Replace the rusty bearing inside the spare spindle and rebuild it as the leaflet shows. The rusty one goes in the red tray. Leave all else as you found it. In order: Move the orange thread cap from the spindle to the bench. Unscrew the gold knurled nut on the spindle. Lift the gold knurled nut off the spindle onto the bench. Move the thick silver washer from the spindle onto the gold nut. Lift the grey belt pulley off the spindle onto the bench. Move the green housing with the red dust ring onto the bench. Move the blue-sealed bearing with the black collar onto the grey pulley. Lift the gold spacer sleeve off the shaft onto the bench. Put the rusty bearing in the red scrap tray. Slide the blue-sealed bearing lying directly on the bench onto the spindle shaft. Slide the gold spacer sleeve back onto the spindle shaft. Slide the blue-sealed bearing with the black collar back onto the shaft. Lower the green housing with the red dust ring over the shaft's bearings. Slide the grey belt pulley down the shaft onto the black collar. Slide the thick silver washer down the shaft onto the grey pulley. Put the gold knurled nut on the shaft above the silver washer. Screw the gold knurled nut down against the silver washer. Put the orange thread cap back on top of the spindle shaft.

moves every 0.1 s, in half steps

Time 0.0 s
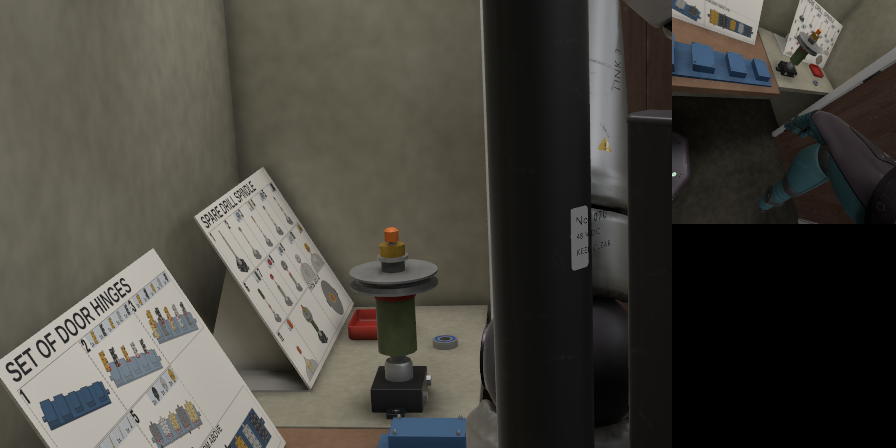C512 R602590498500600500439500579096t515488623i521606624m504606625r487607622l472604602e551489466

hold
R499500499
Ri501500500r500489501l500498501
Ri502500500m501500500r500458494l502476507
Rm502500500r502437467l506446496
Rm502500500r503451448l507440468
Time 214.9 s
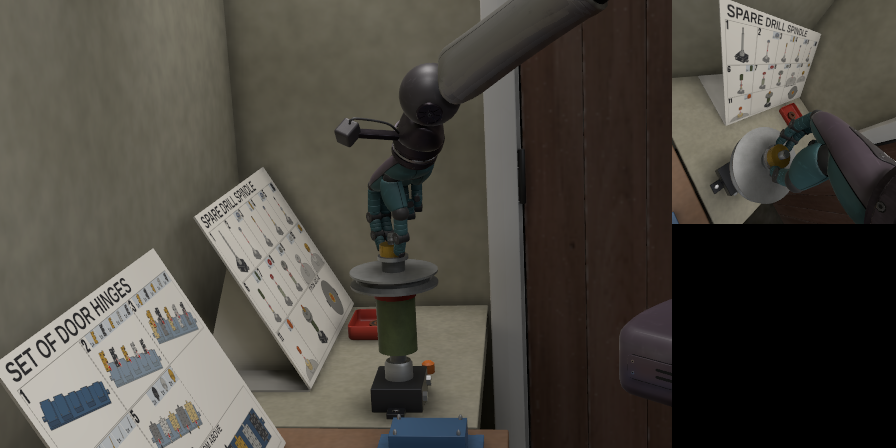C512 R513583595500600500466500594027t515525625i524568626m506567626r490540566l479539559e590485529

R503498500500514500500t501515496i499493498m500493497r500500498l500500499
R503500500500532500500t503526491i498488496m499488495r500500497l500500497
R503498500500568500500t504529489i498486496m499486494r500500497
R503498500500604500500t504530489i498485496m499486495r500500497l501500497
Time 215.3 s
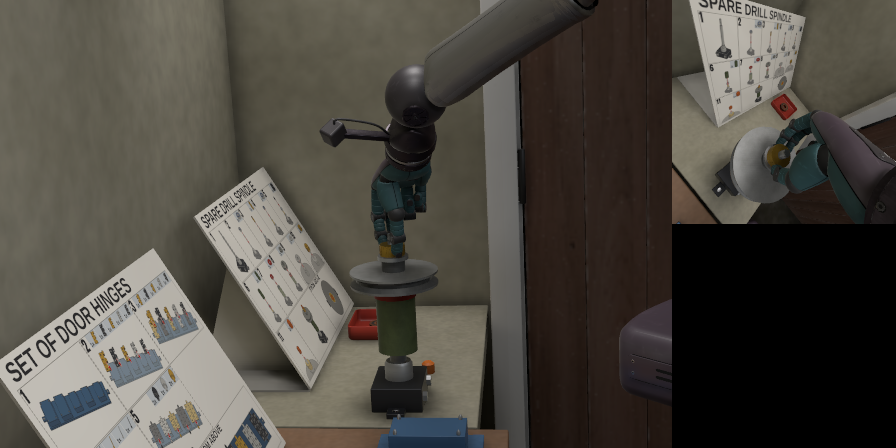C512 R513583594500600500489500599024t515528624i523567625m506566625r490540563l479539556e586487526

R501498501500626500500r500500497
R501498501501634499500r500500497l501501498
R503498500501638499500t504528490m500488495r500500497l500500498
R503498500500638500500t505526491i499488496m500489495l500500498
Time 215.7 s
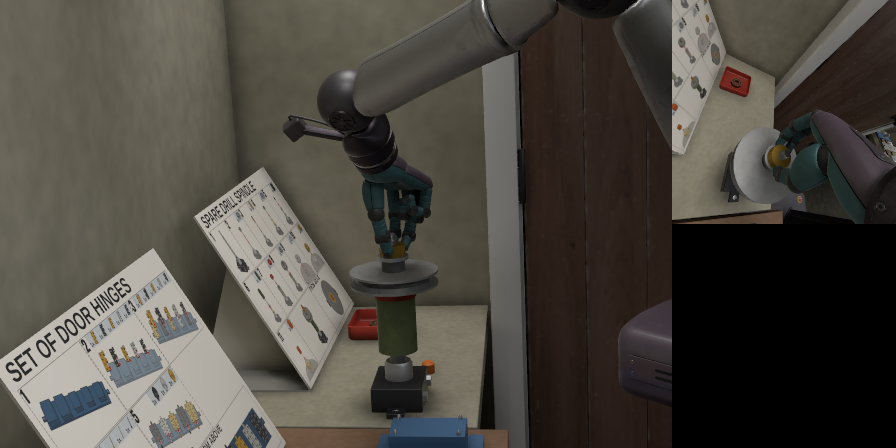C512 R513583595500600500560500580023t510527624i524565625m506566625r491540560l479540554e567498520

R506498500500638500500t508522493i499491497m500490496r500501497l500500498
R506498500499622499500t511519495i498493498m500491497l500501498
R504498498499582499500t514517496i498495499m500492497
Rt515516496r499501499l500501499
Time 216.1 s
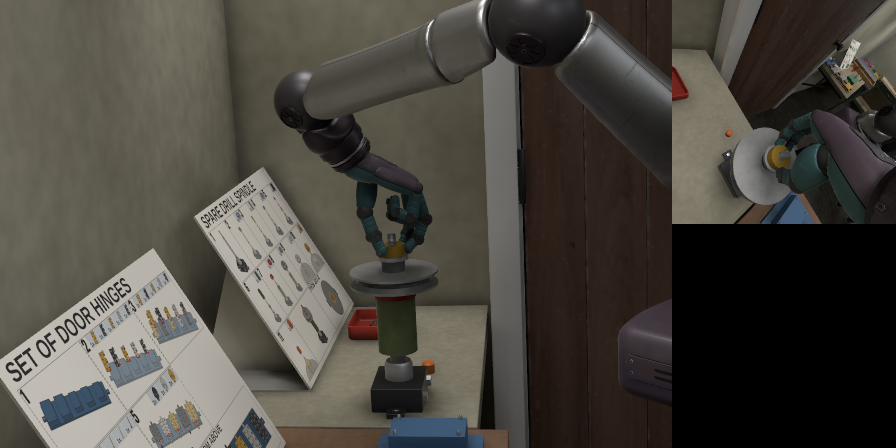C512 R513583594501600501595499531023t506528623i525566625m507567625r491541557l479541551e553510526

Rt517515497i498495499m499493498l500501499
Rt516513497m499493497r499501499
Rt516514497i497492498r500502499
Rt512512498m500497499r500501500
Rt504505499i500496499m500499500
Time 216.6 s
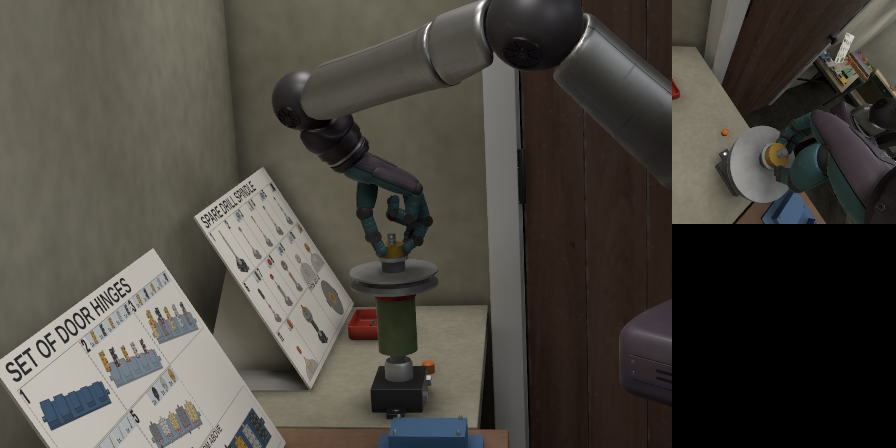C512 R513583593501600500596499528022t510528624i523568626m506563624r490543556l478542551e552511527

Rt499499500i501501500m500501501r500499500
R502496507t500497500i501503500m500503500r500499500
Rt501495500i500505500m500506500
R503482506500488500500t504490500i500509500m500512500r500500503l501498502
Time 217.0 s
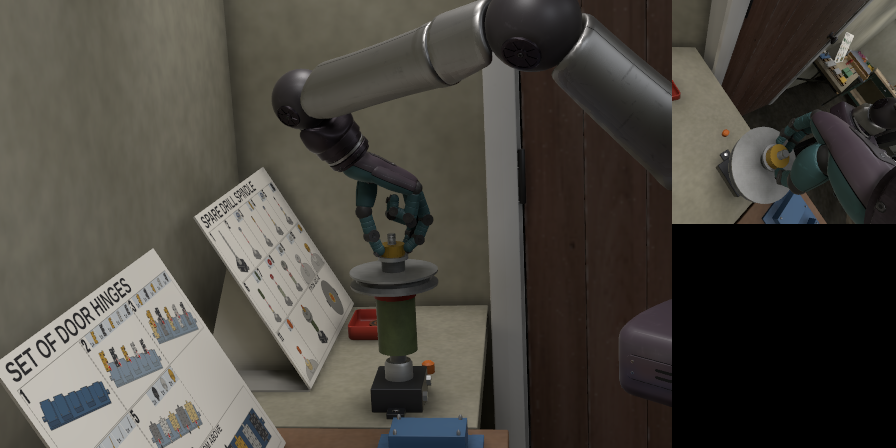C512 R513583594500600500596500528030t508524624i524571626m506567625r490541556l478542551e552511527

R504464504500472500500t507490500i500506499m501512500r500499503l500498505
R506434506500444500500t505495501i500502500m501507501r500499507l500499504
R512408514499420501500m500501501l500499506
R518398531499402501500t501501500r500500504
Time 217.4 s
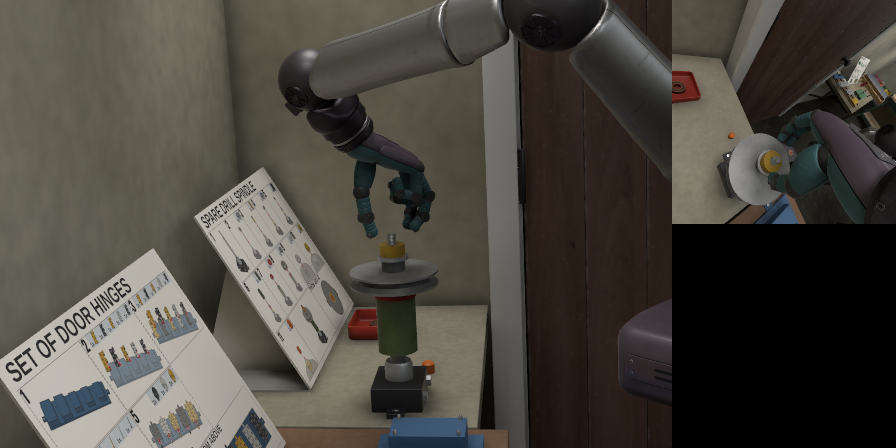C512 R514575596500600500586500551046t514516624i524576626m506578625r490540563l478539556e559504525

R525400546500396500500t501501500r500500502
R530434556501392501500r500500502
R530472559503390500500
R528520555501386501500
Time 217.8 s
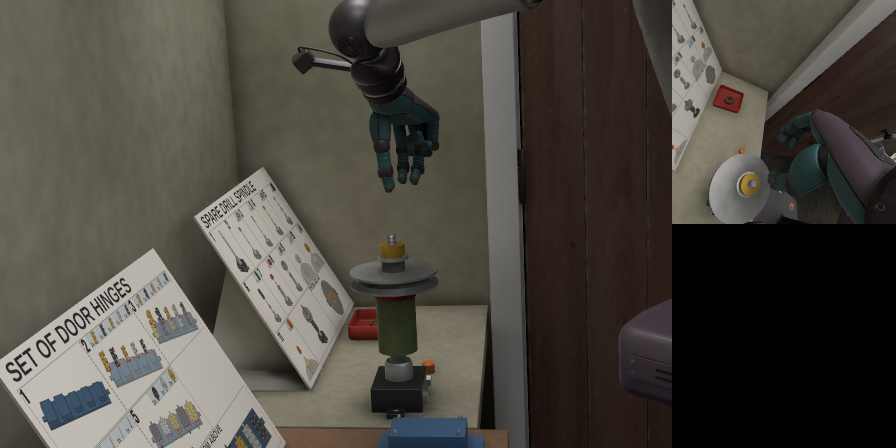C512 R518562604500600499541501591044t515517624i524576626m506577626r490540566l478539559e578490526

R525556549501382501500
R522584541501384501500
R521598533501388501500
R518596528501400501500
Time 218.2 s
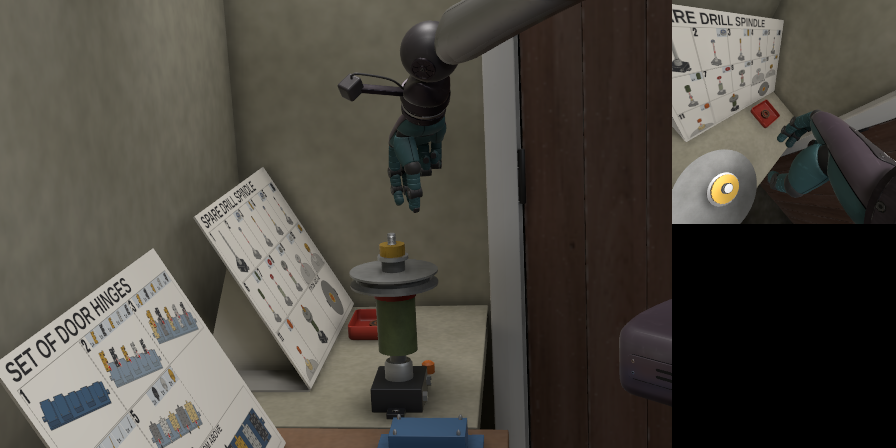C512 R521573611501600499477501597044t515517624i524576626m506577626r490540566l478539559e592484534

R515582522500420503500
R512568520500436503500e504500556
R510560515500446503500e503502561
R510560515500448503500e506504572
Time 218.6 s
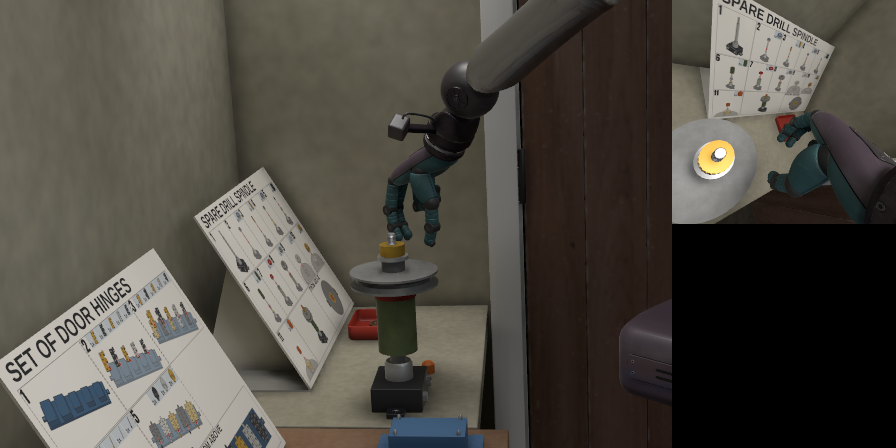C512 R523586615501600500439501579044t515517624i524576626m506577626r490540566l478539559e593484544

R510558515500450503500e515506586
R510558515500452503500e521510597
R509556514500452503500e528516604
R509554514500452503500e532522608
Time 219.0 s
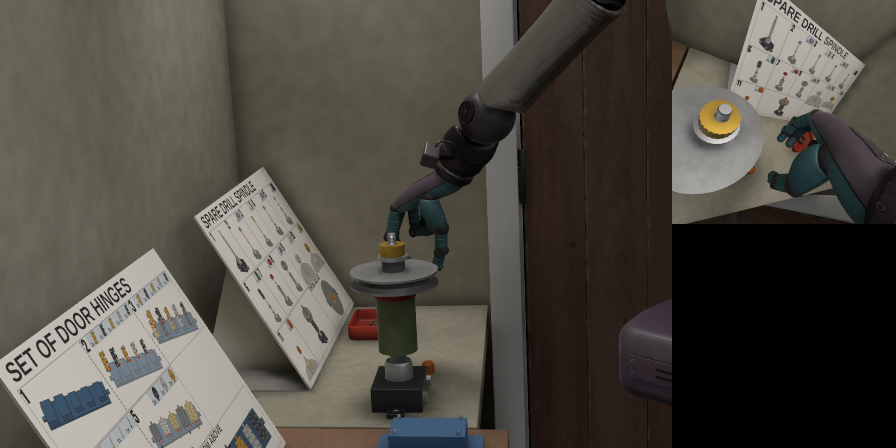C512 R524596617501600500419501559044t515517624i524576626m506577626r490540566l478539559e595485558

R509562514500448500500
R510582515500442500500
R510602515499440501500
R507614513499450504500
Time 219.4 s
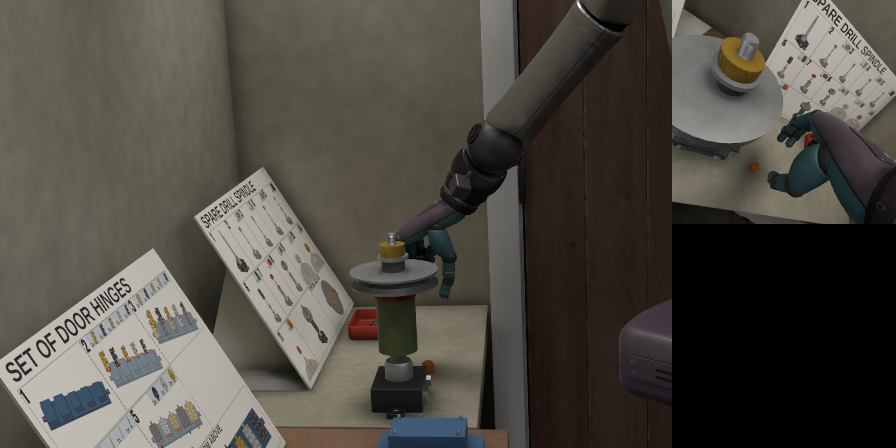C512 R525609620502600500405502531044t515517624i524576626m506577626r490540566l478539559e601492580

R506612508499464504500
R503596503
R503574500
R501544499501498501500
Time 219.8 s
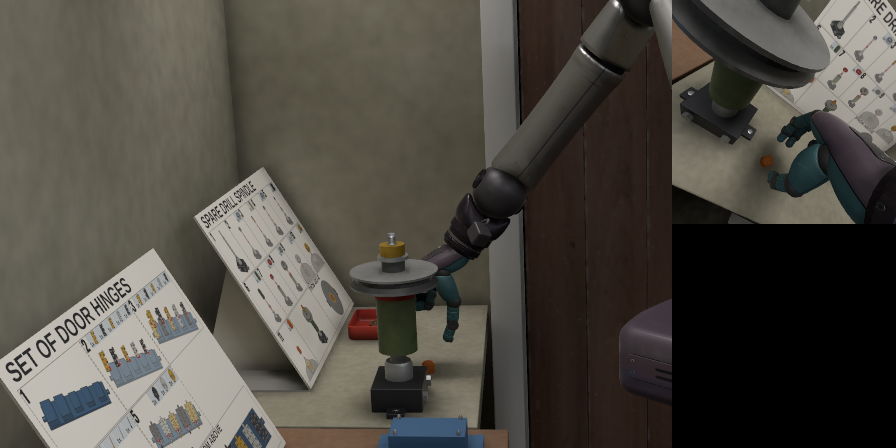C512 R525626621500600499401500516044t515517624i524576626m506577626r490540566l478539559e605506599

hold
hold
hold
hold
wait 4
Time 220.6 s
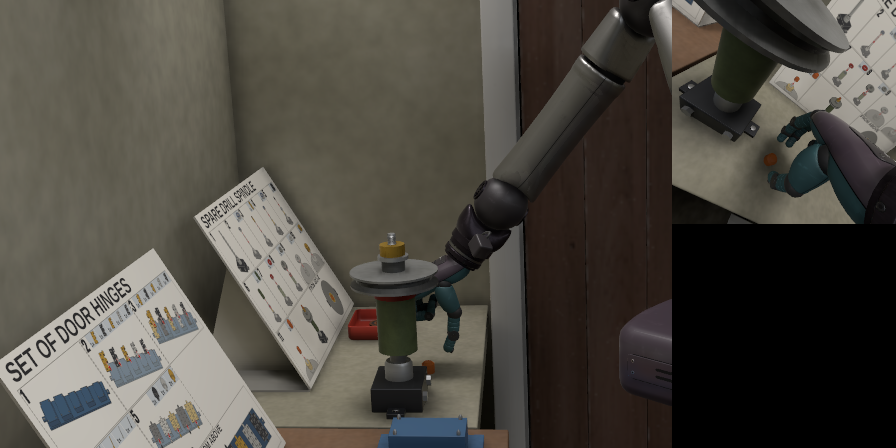C512 R525629621500600500401500515044t515517624i524576626m506577626r490540566l478539559e606508602

R499512499t500505500i500494500m500494500
R499526499
R499538499t500505500i500495500m500494500
R501538499t500501500m500499500
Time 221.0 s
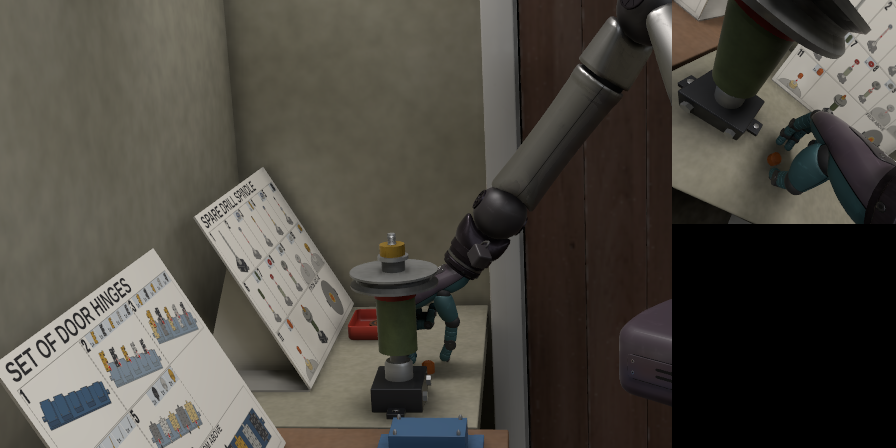C512 R525633621500600500401500515033t515522624i524570626m506570626r490540566l478539559e605511604

R501528499t501508499i499495499m500495499r500500499
Rt500502500i500499500m500499500r500500501
R501504499i500501500r500500501
hold
hold
